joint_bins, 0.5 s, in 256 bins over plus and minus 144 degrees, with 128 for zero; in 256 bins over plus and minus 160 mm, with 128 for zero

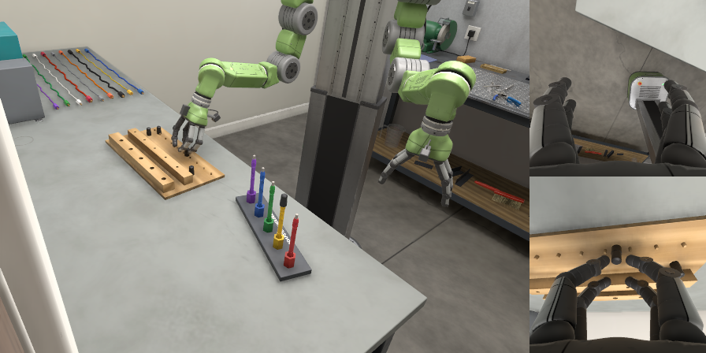R joints 18 -16 20 97 151 91 67, 470 -334 49, 38 -17 -91, 38 92 -1, 22, tips 19 -18 147, 18 19 146, -18 19 146, -18 -19 146. L joints 26 -16 70 57 122 145 -174, 451 375 179, 0 0 -100, 0 -100 0, 126, tips 18 74 147, 18 -74 147, -18 -74 147, -18 74 147. Torso joints 846. Base. Camera 1311 424 670, -74 -39 -54, -51 86 8

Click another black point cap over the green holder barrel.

128 128 128 128 128 127 128 12 128 134 128 128 124 128 128 124 128 128 133 128 128 128 128 128 128 128 128 255 128 128 128 128 128 128 128 128 128 128 128 128 128 128 128 128
